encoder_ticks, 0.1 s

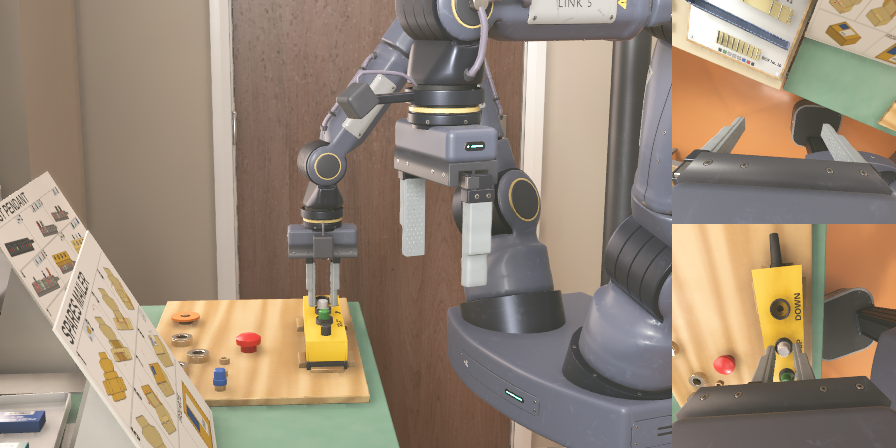R joints -19 12 -40 128 -18 37 102, 318 -309 84, 0 0 -100, -95 31 0, 24. L joints 6 14 -2 74 -19 90 -9, 449 369 317, 0 0 -100, 0 -100 0, 110. Torso joints 486. Base. Camera 841 1131 523, -35 -92 -20, -93 36 0
1829,2188,1596,3502,1841,2472,3214,24,2117,2203,2022,2886,1829,3069,1950,110,486,0,0,2048

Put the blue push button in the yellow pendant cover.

1807,2165,1596,3489,1830,2510,3234,24,2117,2204,2022,2886,1829,3069,1949,110,486,0,0,2048
